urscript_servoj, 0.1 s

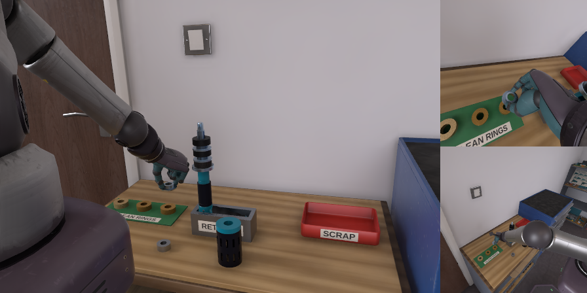R joints -44 69 -38 90 143 5 -57, 662 137 101, 24 28 -93, 76 -64 0, 14, tips 15 27 125, 15 66 126, 6 45 63, -10 43 56, -22 42 51. Torso joints 787. Base. Camera -117 -279 466, 90 31 -30, 31 -95 -5
servoj([-0.7681, 1.2075, -0.6645, 1.5743, 2.4988, 0.0954, -0.9922])
rq_move(218)
set_thumb([0.015, 0.027, 0.125])
set_index([0.015, 0.066, 0.126])
set_middle([0.006, 0.045, 0.063])
set_ring([-0.010, 0.043, 0.056])
set_little([-0.022, 0.042, 0.051])
set_torso([0.787])
set_base([0.000, 0.000, 0.0000])

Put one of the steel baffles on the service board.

servoj([-0.7829, 1.2519, -0.6856, 1.5618, 2.5105, 0.1148, -0.9640])
rq_move(255)
set_thumb([0.016, 0.039, 0.121])
set_index([0.017, 0.053, 0.122])
set_little([-0.021, 0.041, 0.052])
